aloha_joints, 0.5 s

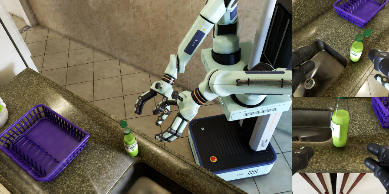R joints -74 54 -42 115 146 31 -60, 584 251 133, 62 57 -53, 67 -74 0, 95, tips 0 -60 176, 15 58 178, -15 57 178. L joints -62 -33 -56 124 -83 44 112, 551 426 299, 78 -1 -63, -2 -100 0, 100, tips 0 62 177, 15 -60 178, -15 -60 178. Torso joints 530. Camera 604 1030 1142, -2 -66 -75, -98 14 -10
[-1.084, -0.583, -0.977, 2.165, -1.456, 0.766, 1.947, 0.66, 0.000, 0.062, 0.177, 0.015, -0.060, 0.178, -0.015, -0.060, 0.178, -1.298, 0.940, -0.731, 1.999, 2.548, 0.548, -1.051, 0.62, 0.000, -0.060, 0.176, 0.015, 0.058, 0.178, -0.015, 0.057, 0.178, 0.530]

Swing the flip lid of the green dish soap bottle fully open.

done
